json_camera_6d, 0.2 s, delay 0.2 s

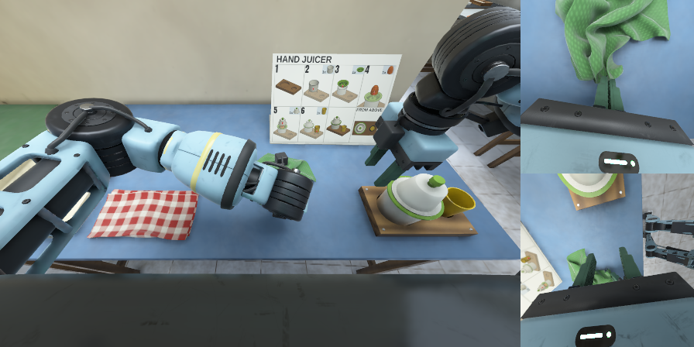R 241 -6 357, 0 59 81, -1 81 -59, 43. L 55 75 495, 5 19 98, 98 18 -8, 2. Base. Head 0 54. Camera 494, 0 -59 -81
{"right": {"position": [0.241, -0.006, 0.357], "rotation": [1.000, 0.003, -0.005, -0.005, 0.806, -0.591], "gripper": 0.043}, "left": {"position": [0.055, 0.075, 0.495], "rotation": [0.195, -0.965, 0.175, 0.980, 0.183, -0.082], "gripper": 0.002}, "base": [0.000, 0.000, 0.000], "head": [0.001, 0.942]}

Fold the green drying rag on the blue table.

{"right": {"position": [0.217, -0.012, 0.421], "rotation": [0.998, -0.051, 0.034, 0.061, 0.804, -0.592], "gripper": 0.043}, "left": {"position": [0.024, 0.065, 0.475], "rotation": [0.449, -0.859, 0.248, 0.890, 0.405, -0.207], "gripper": 0.000}, "base": [0.000, 0.000, 0.000], "head": [-0.001, 0.941]}
